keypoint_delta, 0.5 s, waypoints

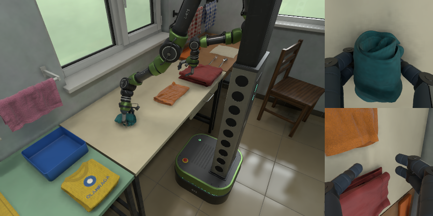R 139 693 1314, -48 81 33, -66 -59 46, 55, tips 0 -37 145, 12 35 146, -12 35 146. L -234 815 908, 1 100 2, -31 2 -95, 37, tips 0 27 145, 12 -27 147, -12 -27 147. Base. Camera 979, -2 62 78, 100 3 0

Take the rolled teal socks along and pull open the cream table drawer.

R500500500502503497496497502t500500500i500500500m500500500 L500502500508499521495499480t500496500i500506500m500506500
